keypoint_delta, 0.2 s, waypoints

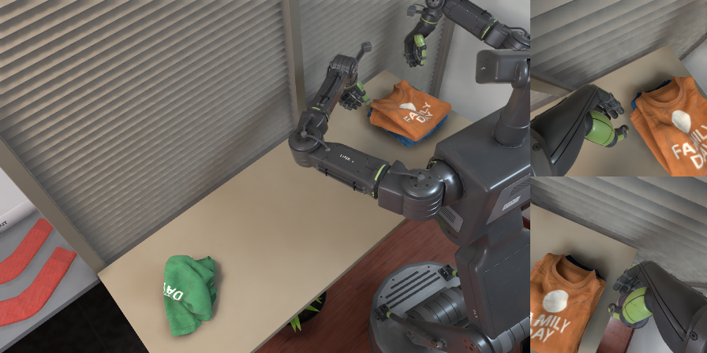R 393 1160 1331, 8 78 -62, -53 56 64, 26, tips 15 27 124, 21 67 125, 4 68 125, -13 68 121, -28 69 109. L 192 1159 1163, 57 81 -15, 48 -48 -74, 21, tips 15 -30 124, 21 -66 125, 4 -66 125, -12 -67 121, -28 -69 109. Base. Camera 1290, -9 79 60, 99 12 0

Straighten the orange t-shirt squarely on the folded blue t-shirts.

R500500501503497495498503501t500499500i500499500m500500500r500500500l500499500 L505503480481519515494502519t500498500i500501500m500501499r500501500l500502500 B500501500
